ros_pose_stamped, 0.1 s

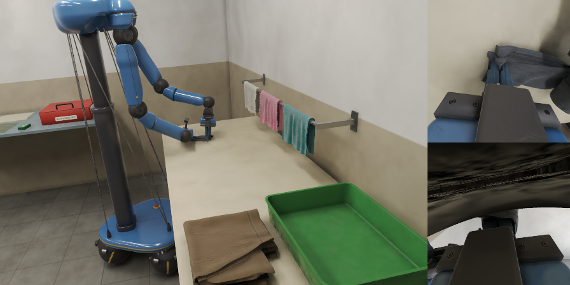R 342 64 49, 11 97 -22, -99 11 0, 7. L 478 8 20, -9 3 -100, -94 34 9, 7. Base. Camera 159 -1850 702, 17 92 -36, 97 -21 -7
right_pose: {position: {x: 0.3421, y: 0.0636, z: 0.0495}, orientation: {x: -0.522, y: 0.582, z: 0.414, w: 0.466}}
right_gripper: {position: 0.0069}
left_pose: {position: {x: 0.4778, y: 0.0077, z: 0.0197}, orientation: {x: 0.573, y: -0.818, z: -0.038, w: 0.029}}
left_gripper: {position: 0.0066}
base: {forward: 0.0000, left: 0.0000, turn_left: 0.000}

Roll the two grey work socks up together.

right_pose: {position: {x: 0.3421, y: 0.0638, z: 0.0495}, orientation: {x: -0.521, y: 0.583, z: 0.414, w: 0.466}}
right_gripper: {position: 0.0015}
left_pose: {position: {x: 0.4758, y: 0.0108, z: 0.0374}, orientation: {x: 0.577, y: -0.816, z: -0.032, w: 0.022}}
left_gripper: {position: 0.0058}
